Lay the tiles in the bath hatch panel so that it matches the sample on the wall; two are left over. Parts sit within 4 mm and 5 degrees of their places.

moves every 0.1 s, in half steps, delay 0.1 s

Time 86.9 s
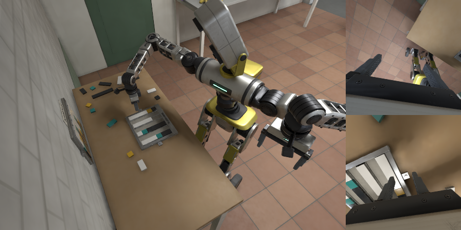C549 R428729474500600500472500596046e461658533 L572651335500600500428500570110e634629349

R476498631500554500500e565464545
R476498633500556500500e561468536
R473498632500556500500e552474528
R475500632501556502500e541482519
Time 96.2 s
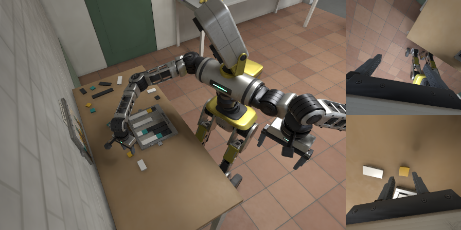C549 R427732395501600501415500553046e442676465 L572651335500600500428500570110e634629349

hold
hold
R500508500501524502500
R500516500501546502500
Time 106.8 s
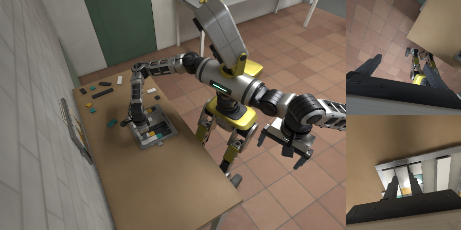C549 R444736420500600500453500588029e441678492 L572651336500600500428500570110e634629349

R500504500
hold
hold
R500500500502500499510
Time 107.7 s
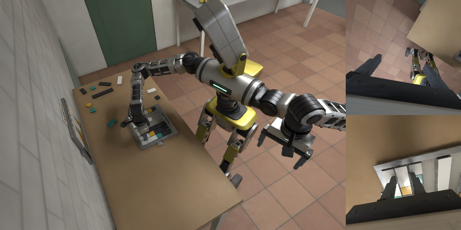C549 R444737420500600501453500588038e442678492 L572651336500600500428500570110e634629349

R501476502498502501508
R500470513
R499470534500500500500
R499476565
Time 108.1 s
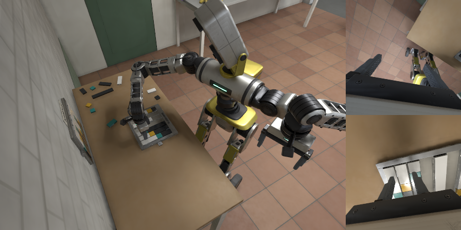C549 R444733421500600500454500589046e441677493 L572651335500600500428500570110e634629349

R502484593500502500500
R501492614
R502498624502502499500
R501498627
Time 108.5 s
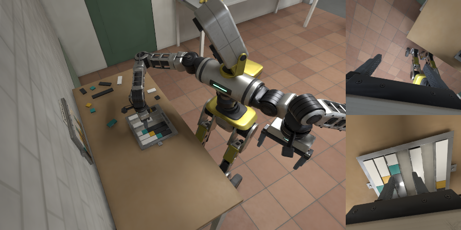C549 R444729436500600500454500589046e446670512 L572651335500600500428500570110e634629349

R503500626500502500500
R501500627500504500500
R501500627e595432582
R501500627502502499500e599438567
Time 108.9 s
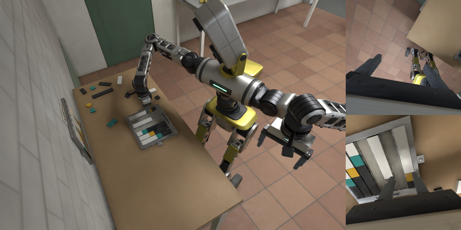C549 R444729463500600500456500590046e462656535 L572651336500600500428500570110e634629349

R501500627e601442554
R502502629502502499500
R501504627500504500500
R501508618
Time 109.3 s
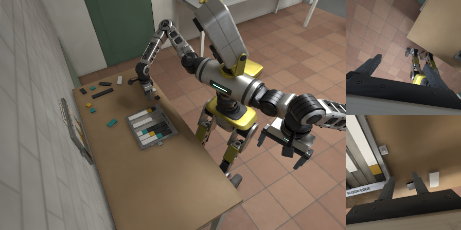C549 R445729494500600500457500590046e484643547 L572651336500600500428500570110e634629349

R500510606
R500510576
R499510547e521502507
R500506522
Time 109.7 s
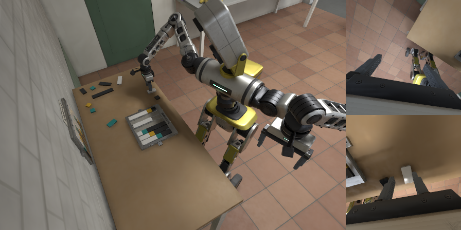C549 R445731516500600499459501591046e497638549 L572651336500600500428500570110e634629349

hold
hold
hold
hold
R505518497500502500500
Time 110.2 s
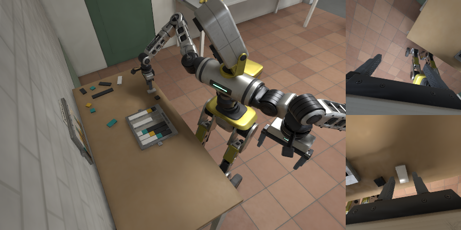C549 R445732519500600500458500591046e498638550 L572651335500600500428500570110e634629349

R512534496
R510538497
R506532499
R503520501
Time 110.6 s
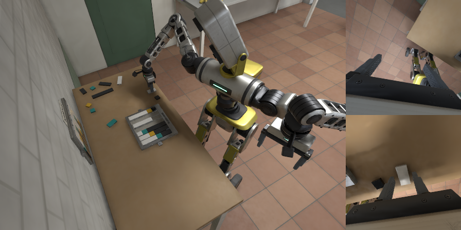C549 R447737519500600500459500591046e496639550 L572651335500600500428500570110e634629349

R500510500503500501477
hold
R500500500500500500500
hold
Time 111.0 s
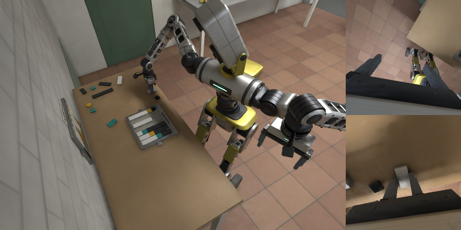C549 R447740519500600501459499591029e494640549 L572651335500600500428500570110e634629349

hold
R500500500500500500490
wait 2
R500488500
R499474498
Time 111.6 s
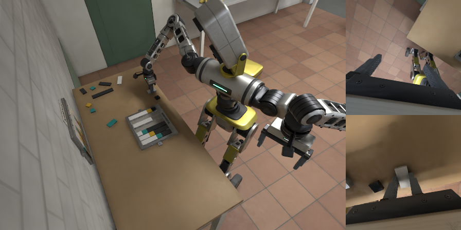C549 R447740519500600500459500591029e494640549 L572651335500600500428500570110e634629349

R497460486
R491454469
R482462437500498500500
R475476410e446524491
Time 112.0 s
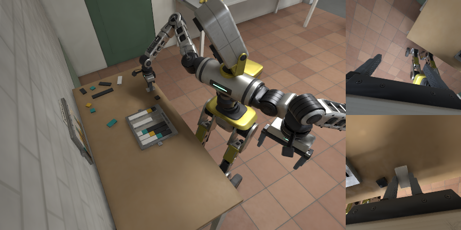C549 R446733516500600501459499591029e496638549 L572651336500600500428500570110e634629349

R469488390499498498500e419540482
R465494381500496500500e406548474
R465498379500496500500
R465500377
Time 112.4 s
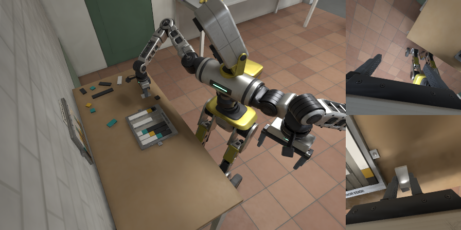C549 R440729494500600501457499590029e480645545 L572651336500600500428500570110e634629349

R465504379498498501500
R466508380498496501500
R467514387
R471518398500498500500
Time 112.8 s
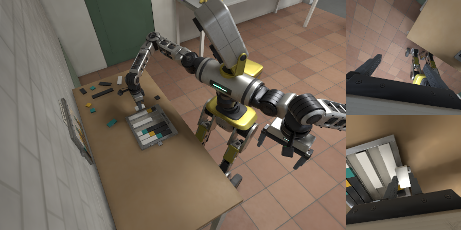C549 R432730467500600500455500589029e459659532 L572651336500600500428500570110e634629349

R480520425
R488516454498498501500
R495510480
hold
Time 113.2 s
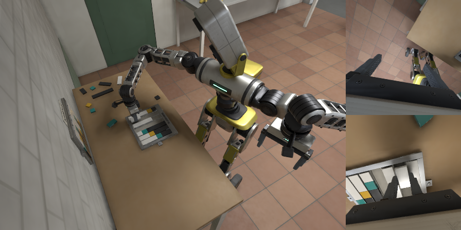C549 R428734451501600500454500589029e449668518 L571651335500600500428500570110e634629349

hold
hold
R501508502
R504516503500498500500
R503516501
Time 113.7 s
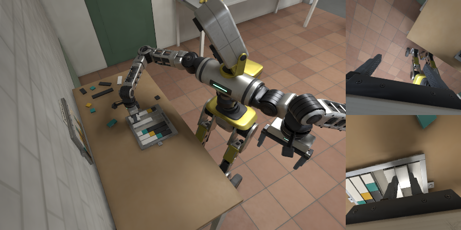C549 R427735450500600500454500589029e449669518 L572651335500600500428500570110e634629349

R500508500
hold
hold
R500500500501500502510
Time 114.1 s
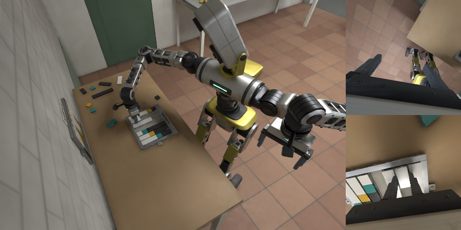C549 R428737450500600500453500588029e449669518 L572651335500600500428500570110e634629349

R500500500501500502509
hold
hold
R500498500
R500488500
